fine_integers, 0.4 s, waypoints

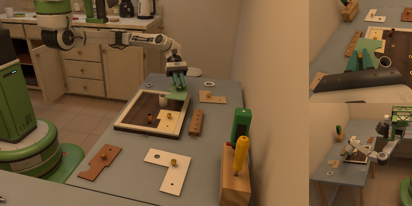R 860 67 112, 36 -76 -54, -91 -42 -1, 17. Base. Camera 1011 -891 560, -24 84 -48, 96 27 0
85994,6702,11238,20009,-12866,11024,1697,0,0,0

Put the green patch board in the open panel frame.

84033,8102,10331,20014,-12843,11036,0,1,5,1
